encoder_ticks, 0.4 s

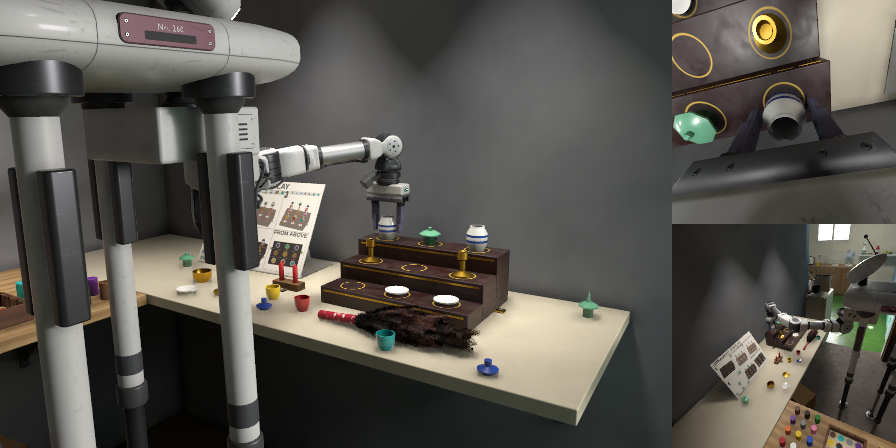R joints -39 95 86 71 87 96 146, 863 37 169, 0 1 -100, -4 100 0, 63. Torso joints 641. Base. Camera -444 -776 485, 78 59 -20, 60 -80 -2
1606,3129,3024,2854,3038,3135,3704,63,641,0,0,2048

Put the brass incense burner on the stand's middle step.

1606,3161,3004,2842,3015,3166,3708,73,641,0,0,2048
